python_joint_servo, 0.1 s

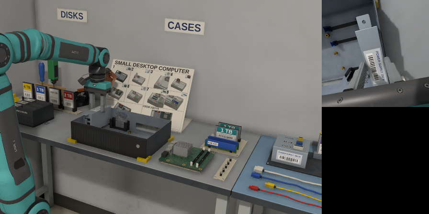R joints 21 -13 118 0 76 0, 479 -164 908, -1 0 -100, 37 93 -1, 41. Base. Camera -974 -509 1430, 94 5 -32, 6 -100 5
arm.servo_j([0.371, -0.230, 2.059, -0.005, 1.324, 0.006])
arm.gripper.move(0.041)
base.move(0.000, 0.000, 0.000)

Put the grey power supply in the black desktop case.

arm.servo_j([0.371, -0.231, 2.047, -0.005, 1.340, 0.005])
arm.gripper.move(0.031)
